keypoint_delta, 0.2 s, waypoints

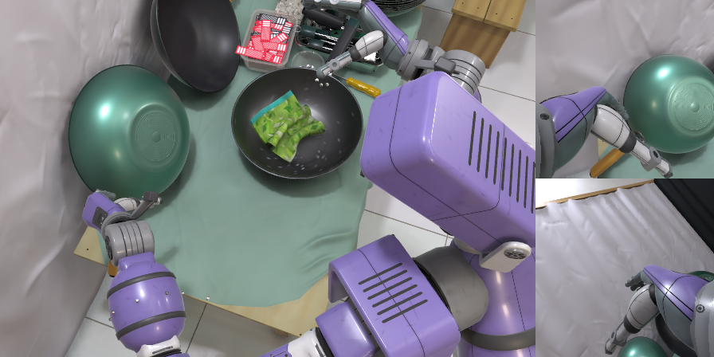R 76 648 564, -98 12 -13, -16 -33 93, 96, tips 15 -12 123, 21 106 124, 4 106 125, -13 107 122. L -302 1023 446, 12 87 47, 93 6 -35, 83, tips 49 25 114, 21 -73 126, 4 -73 125, -12 -73 121. Camera 1561, 0 90 44, 100 0 0

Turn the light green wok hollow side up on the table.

R500500500 L488514481519489490523520473t500500500i500500500m500500500
